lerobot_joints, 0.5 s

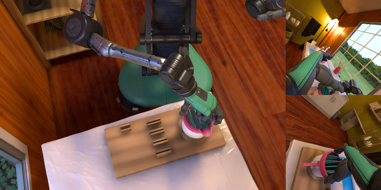R joints 68 19 -61 91 58 -67 -21, 546 60 873, 23 -8 -97, 24 97 -2, 90, tips 14 -4 125, 24 102 125, 6 101 126, -10 42 56, -22 41 51. L joints 11 21 31 142 74 -66 59, 439 217 1142, 35 -93 -13, -93 -33 -17, 96, tips 15 12 123, 21 -106 124, 4 -106 125, -13 -107 122, -28 -104 102. Torso joints 215. Camera 880 -88 1716, -44 -3 -90, 0 100 -3
{"right_j1.pos": 67.9, "right_j2.pos": 19.2, "right_j3.pos": -61.2, "right_j4.pos": 90.6, "right_j5.pos": 58.4, "right_j6.pos": -67.3, "right_j7.pos": -21.2, "right_grip.pos": 94, "right_thumb_x.pos": 14.3, "right_thumb_y.pos": -3.9, "right_thumb_z.pos": 124.9, "right_index_x.pos": 23.8, "right_index_y.pos": 101.7, "right_index_z.pos": 125.1, "right_middle_x.pos": 5.7, "right_middle_y.pos": 101.2, "right_middle_z.pos": 125.6, "right_ring_x.pos": -9.7, "right_ring_y.pos": 42.4, "right_ring_z.pos": 56.1, "right_little_x.pos": -21.6, "right_little_y.pos": 41.3, "right_little_z.pos": 51.2, "left_j1.pos": 11.2, "left_j2.pos": 21.1, "left_j3.pos": 31.3, "left_j4.pos": 141.6, "left_j5.pos": 73.9, "left_j6.pos": -66.1, "left_j7.pos": 59.3, "left_grip.pos": 100, "left_thumb_x.pos": 15.0, "left_thumb_y.pos": 12.0, "left_thumb_z.pos": 123.1, "left_index_x.pos": 21.1, "left_index_y.pos": -105.6, "left_index_z.pos": 124.2, "left_middle_x.pos": 4.0, "left_middle_y.pos": -106.2, "left_middle_z.pos": 125.3, "left_ring_x.pos": -12.6, "left_ring_y.pos": -106.9, "left_ring_z.pos": 121.5, "left_little_x.pos": -28.1, "left_little_y.pos": -104.4, "left_little_z.pos": 102.2, "t1.pos": 215.2}

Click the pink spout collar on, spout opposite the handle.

{"right_j1.pos": 67.4, "right_j2.pos": 19.3, "right_j3.pos": -61.5, "right_j4.pos": 90.7, "right_j5.pos": 58.1, "right_j6.pos": -67.1, "right_j7.pos": -21.2, "right_grip.pos": 79, "right_thumb_x.pos": 13.2, "right_thumb_y.pos": 23.3, "right_thumb_z.pos": 125.9, "right_index_x.pos": 22.8, "right_index_y.pos": 86.5, "right_index_z.pos": 127.6, "right_middle_x.pos": 6.6, "right_middle_y.pos": 86.8, "right_middle_z.pos": 125.0, "right_ring_x.pos": -9.8, "right_ring_y.pos": 41.7, "right_ring_z.pos": 56.2, "right_little_x.pos": -21.3, "right_little_y.pos": 41.4, "right_little_z.pos": 51.3, "left_j1.pos": 11.1, "left_j2.pos": 21.0, "left_j3.pos": 31.3, "left_j4.pos": 141.6, "left_j5.pos": 73.9, "left_j6.pos": -66.1, "left_j7.pos": 59.2, "left_grip.pos": 100, "left_thumb_x.pos": 15.0, "left_thumb_y.pos": 12.0, "left_thumb_z.pos": 123.1, "left_index_x.pos": 21.1, "left_index_y.pos": -105.6, "left_index_z.pos": 124.2, "left_middle_x.pos": 4.0, "left_middle_y.pos": -106.2, "left_middle_z.pos": 125.3, "left_ring_x.pos": -12.6, "left_ring_y.pos": -106.9, "left_ring_z.pos": 121.5, "left_little_x.pos": -28.1, "left_little_y.pos": -104.4, "left_little_z.pos": 102.2, "t1.pos": 215.3}
